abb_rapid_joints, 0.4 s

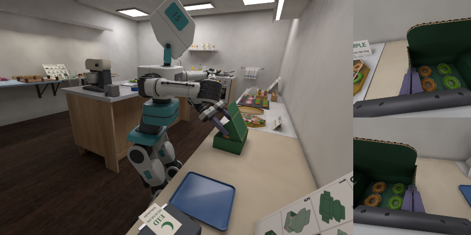R joints 94 20 -113 132 38 -108 132, 452 -122 924, 77 -23 -59, -31 -95 -2, 2. L joints 96 37 -116 130 23 -70 102, 508 76 922, 77 -21 -60, -25 -97 2, 2. Torso joints 338. Base. Camera 374 -955 1290, -22 91 -34, 97 25 4
T_ROB_R: MoveAbsJ [94.4,20.0,-112.8,132.1,38.3,-107.6,132.2], vmax, fine, tool0;
T_ROB_R: g_MoveTo 2.3;
T_ROB_L: MoveAbsJ [96.5,36.6,-115.6,130.0,22.8,-69.5,101.7], vmax, fine, tool0;
T_ROB_L: g_MoveTo 2.3;
Set_torso [337.6];
Set_base [0.0,0.0,0.0];

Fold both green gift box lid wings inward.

T_ROB_R: MoveAbsJ [94.5,20.0,-112.7,131.9,38.9,-107.3,131.8], vmax, fine, tool0;
T_ROB_R: g_MoveTo 0.0;
T_ROB_L: MoveAbsJ [96.6,36.7,-115.5,130.0,23.0,-69.3,101.5], vmax, fine, tool0;
T_ROB_L: g_MoveTo 12.3;
Set_torso [336.7];
Set_base [-0.1,-0.1,0.0];
